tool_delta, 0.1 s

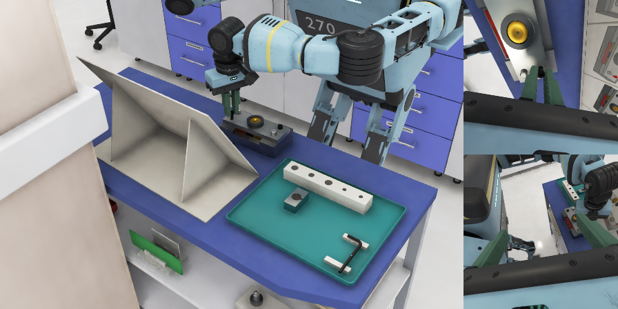R -30 490 1349, 62 46 -64, -71 -3 -71, 110. L -45 759 1112, -1 100 0, -90 -1 -44, 11. Base. Camera 839, -4 63 77, 100 6 0

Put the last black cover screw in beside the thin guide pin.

R500500500 L500499505500500500489 B500500500
